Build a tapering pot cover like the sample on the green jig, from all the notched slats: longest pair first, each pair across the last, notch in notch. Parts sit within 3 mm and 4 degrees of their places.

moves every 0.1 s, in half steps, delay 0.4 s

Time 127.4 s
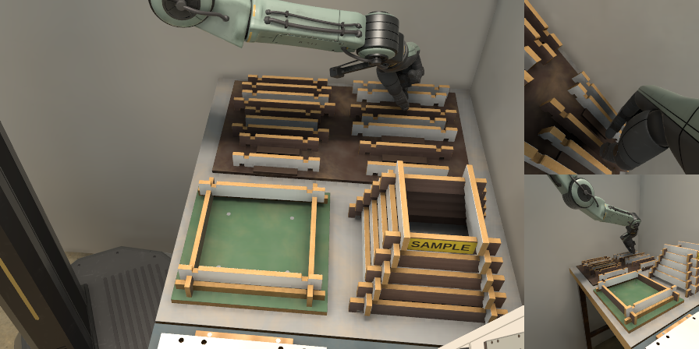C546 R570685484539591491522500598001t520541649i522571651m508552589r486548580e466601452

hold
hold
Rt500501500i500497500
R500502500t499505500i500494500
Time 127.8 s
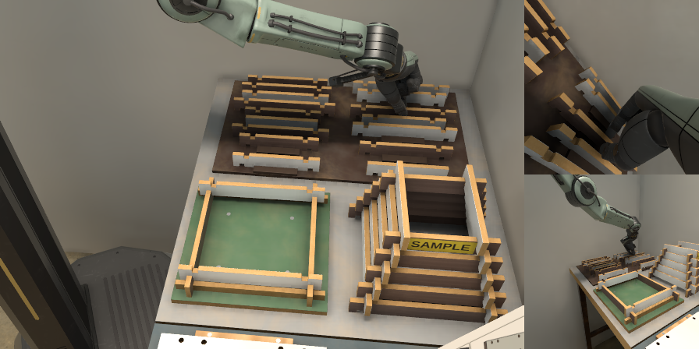C546 R570690483539591491522500598001t520541649i522571651m508552589r486548580e468599452

Rt500505500i501494500
R500496500t500502500
R500474500t501503499i501494498r500500499
R498452499500502500500t501507497i501491496m500500497r500500497
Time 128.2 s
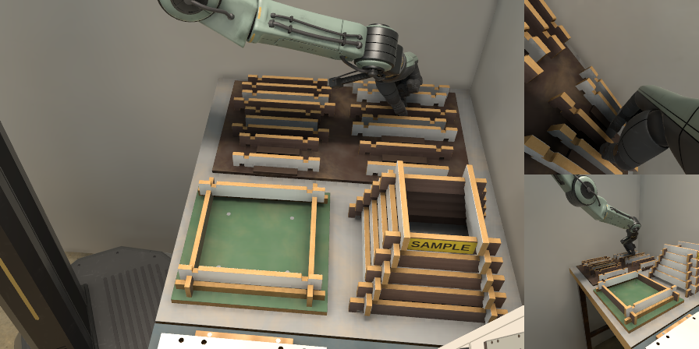C546 R570690483539591491522500598000t520542649i522570651m508552589r486548580e468599452

R486450491501508498500t501511496i501489495m500500496r500500496
R473460485500512500500i501490496
R468466483500514500500m500500496r500500497
R464468480500518500500m500500496r500500497
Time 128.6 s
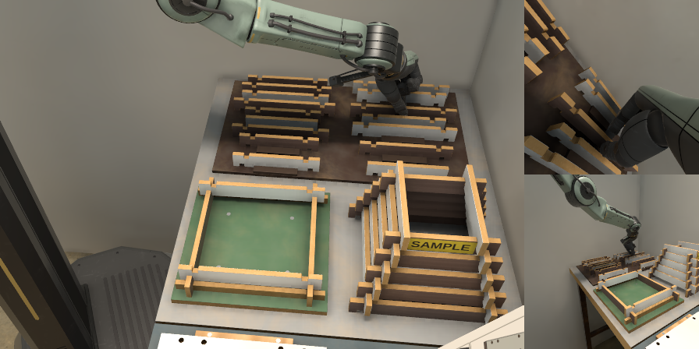C546 R570686483539591491522500598000t520543649i522567651m508552589r486548579e464602452

R450478471502528501500m500500496r500500497
R440486466503538499500m500500496r500501497
R433492461503542499500m500500496r500501497
R429494460501548498500
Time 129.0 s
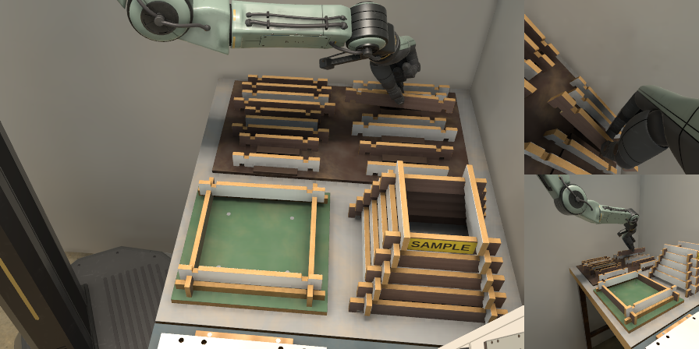C546 R565678480539591488530500596000t519544648i522567650m508553585r486548575e454608451

R428496458501554498500m500501497r500501497
R431496454501554498500
R435496454501554498500
R441498449501554498500t502510497r500502499
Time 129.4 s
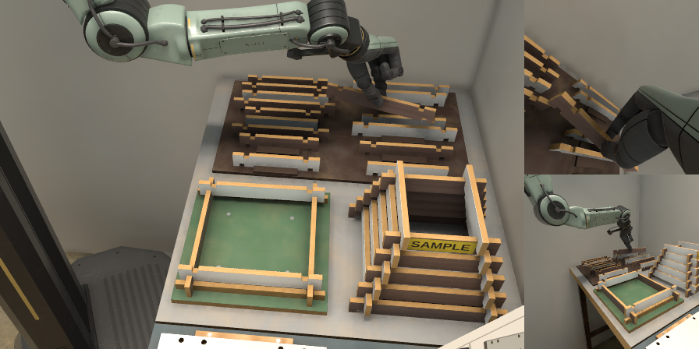C546 R550674471534592479557498582000t519544648i522567650m508553579r486549571e429618449

R443498442499556497500
R444496433499558497500
R446496420499560496500
R451496404499560497500
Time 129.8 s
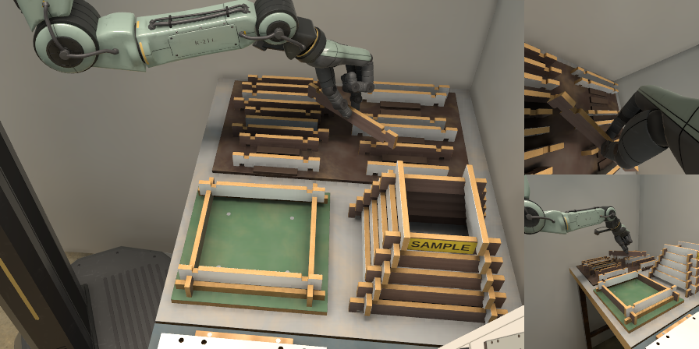C546 R535673460524592468585495552000t519544648i522567650m508554576r486550568e411620448

R462494391499556497500
R472494384496546499500
R479496382496526501500
R484496386497510501500
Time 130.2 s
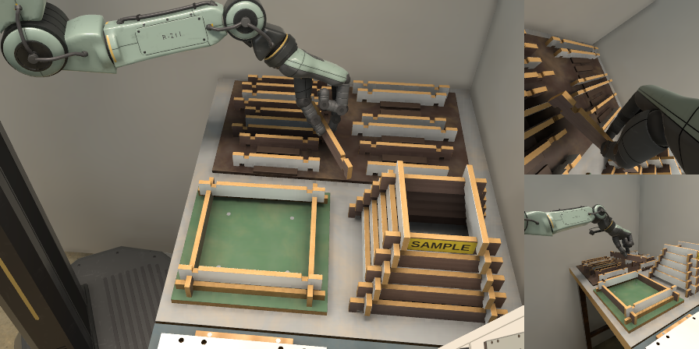C546 R522672444510592461599493510000t520544648i522567650m508554576r486552568e401621447

R484500386
R486504393
R490516427
R495526463
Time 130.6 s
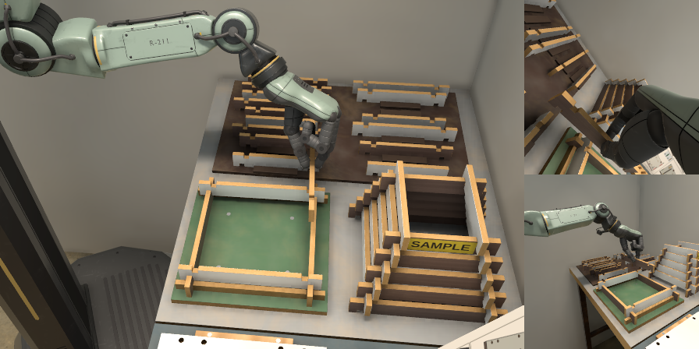C546 R516671418500592460598492482000t520544648i522567650m508554576r486552568e399620448

R500520487
hold
R500500500
hold
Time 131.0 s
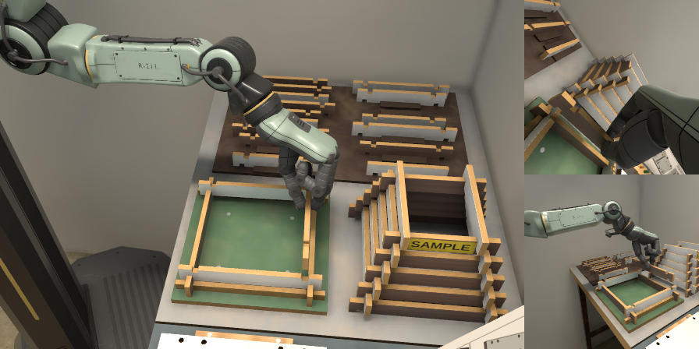C546 R513673399500592460598492482000t520544648i522567650m508554576r486552568e401621449

R500502500
R503508499501500504500
R505512497500502506500
R503516497500502506500
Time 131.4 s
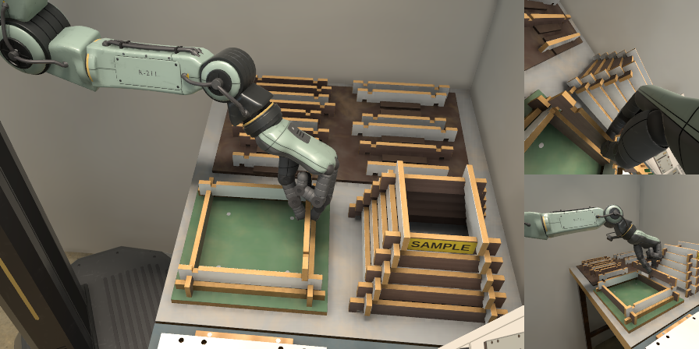C546 R513674398500591459598492482000t520544648i522567650m508554576r486552568e401621449

R500518500
R500516500
R500516500
R500516500
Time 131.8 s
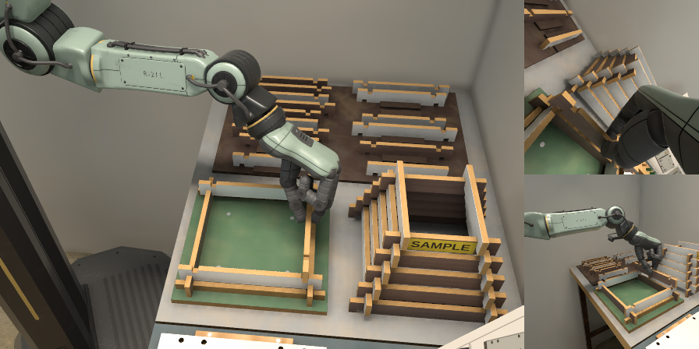C546 R514677398496591459598496481000t520544648i522567650m508554576r486552568e404621448

R500514500
R500508500
hold
hold
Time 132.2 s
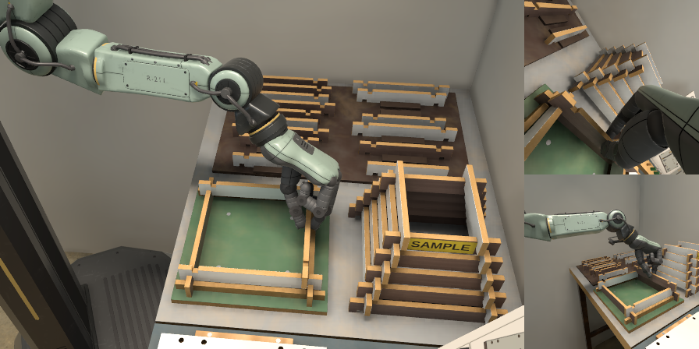C546 R514680398496591459598496481000t520544648i522567650m508554576r486552568e404621448

Rt501505499i501495499
Rt500499500i500499500
R500500500i500501500
R500496500
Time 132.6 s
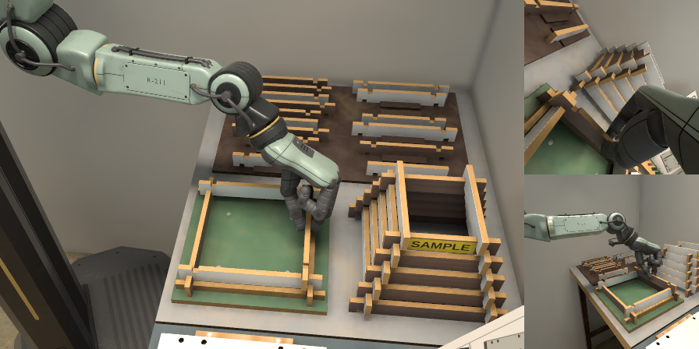C546 R514682398496591459598496481000t520544648i522567650m508554576r486552568e404621448

R500476500502496501500t500500499i500501500
R499454508503492499500t500499500i500501500
R494446544506480500500
R490450583510466501500i499502500m500500502r500498505
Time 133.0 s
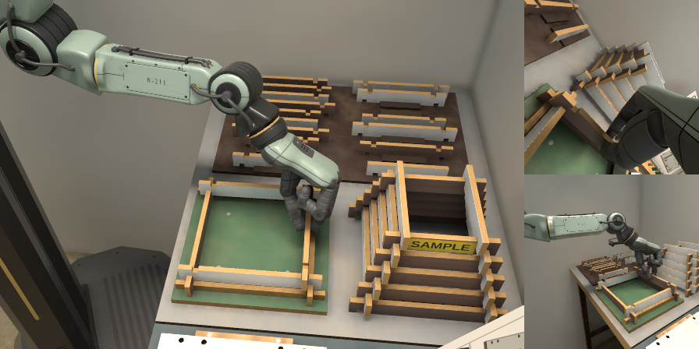C546 R514682398496591459598496481000t519542649i522568650m508554576r486552568e404621448

R489470606512454502500m500499508r500497508
R488492616516444503500i500502500m500499506r500497508
R490506616517440506500r500499506
R492514611517438507500m500498505r500499504
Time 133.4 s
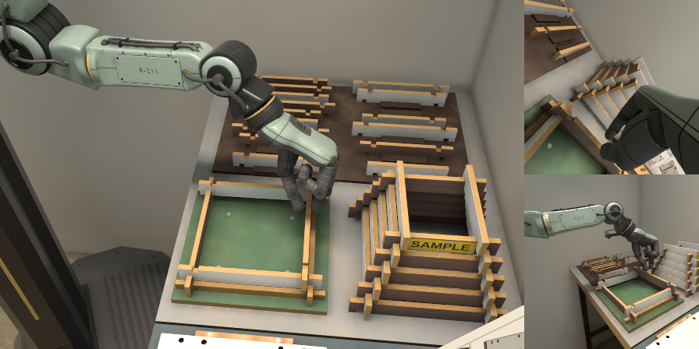C546 R513671407502593463600497497001t519541648i522569650m508554577r486552569e399620449

R493516607518438508500
R495514608518438510500
R493514611515438513500m500501502r500500501
R495516614514438515500
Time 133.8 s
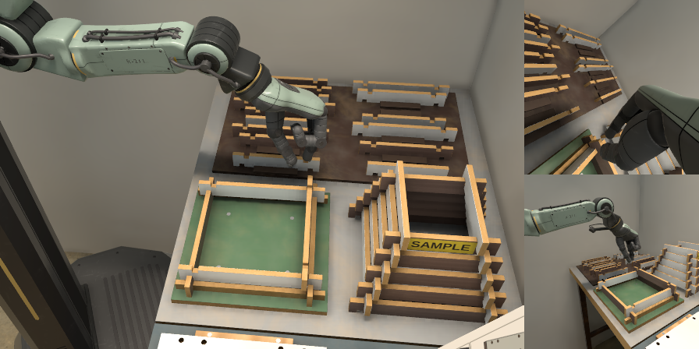C546 R511670430511596474594498534002t519541649i522571650m508553583r487549577e394620450

R494518618512440514500m499501502
R494520622512442516500m499501501
R493526620508450515500
R492530609506458513500
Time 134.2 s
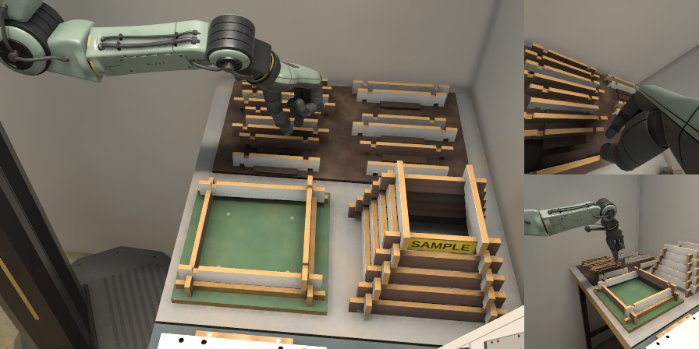C546 R509674459511599491563500577001t519541649i522571650m508551588r487548580e403621448

R494534578506472508500
R497534541504484506500
R497522516
R499506504
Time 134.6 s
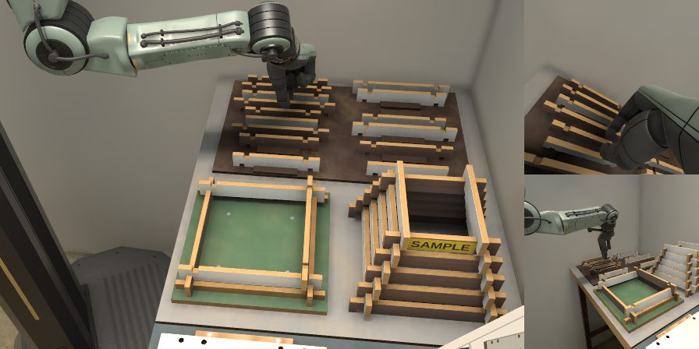C546 R507680485502600498529501596002t519541649i522571650m507552589r487548580e416620448

hold
hold
R502512501
R502522501
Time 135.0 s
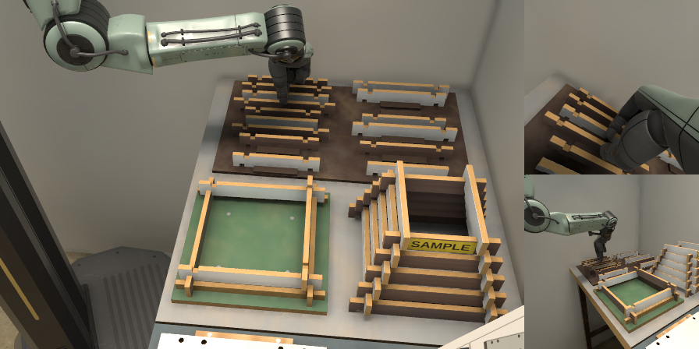C546 R506684490500600500522500598002t519541649i522571650m507552589r487548580e420620449

R500524500
R500522500
R500512500
hold
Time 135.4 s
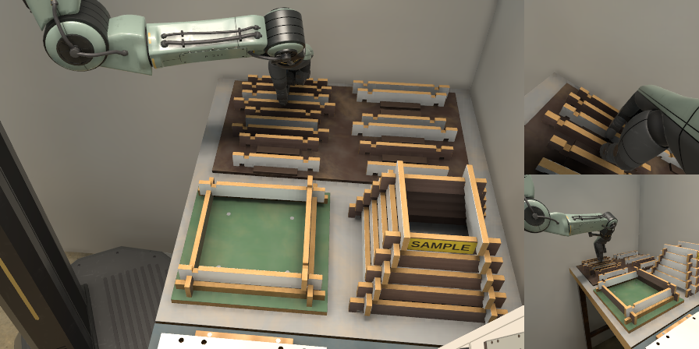C546 R506687491500600500522500598002t519541649i522571650m507552589r487548580e420619449

hold
R500502500t500503500i500496500
Rt500505500i500495500
R500502500i500494500
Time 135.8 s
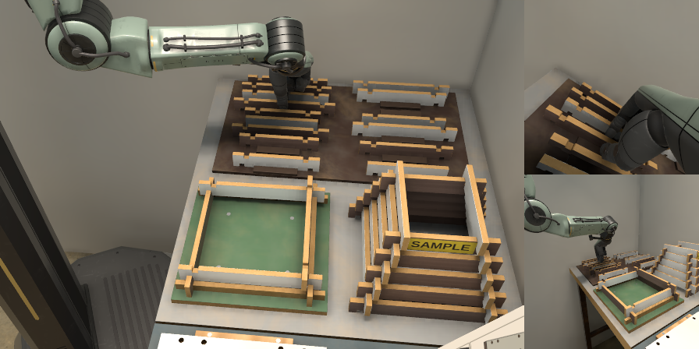C546 R507690490500600500522500598002t519541649i522571650m507552589r487548580e421619449

R499496502t500501500i500497499
R498476499t501504499i501494498m500500499r500500499
R499452496500502500500t501508497i502491496m501500496r500500496
R497434472500510500500t501511496i502490496
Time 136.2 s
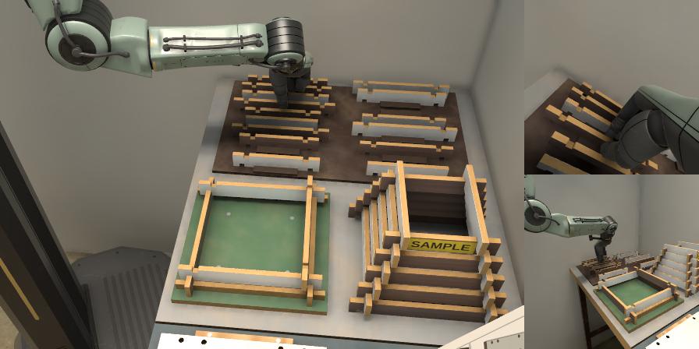C546 R507690490500600500522500598000t519543649i521569651m507552589r487548580e421619449

R493428443500520500500m500500496r500500496
R487446412500532500500i501490497m500500496r500500497
R483466389500542500500m500500496r500500497
R480478380502550501500m500500496r500501497
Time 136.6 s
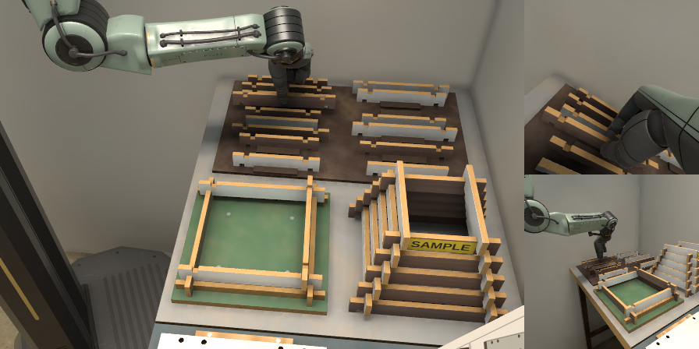C546 R506680488500600500525500597000t519544648i522567650m508552586r487548576e418620449

R479482377500556500500
R471484381498560499500t502510497m500500496r500501497
R463484387498562499500
R455486391498562499500m500501497r500501497
